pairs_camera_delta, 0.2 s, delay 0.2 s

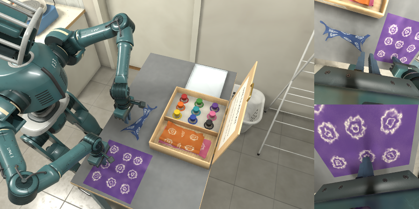R -260 283 1159, 5 61 79, -38 74 -55, 0. L -140 72 1130, 4 61 79, -39 74 -55, 13. Base. Camera 1091, -5 -61 -79

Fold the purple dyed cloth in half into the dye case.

R: position x=-42 y=-10 z=+14 rotation rx=+0.3 ry=-0.8 rz=+0.0 | L: position x=+0 y=+0 z=+0 | base forward=+0 left=+0 turn_left=+0.0
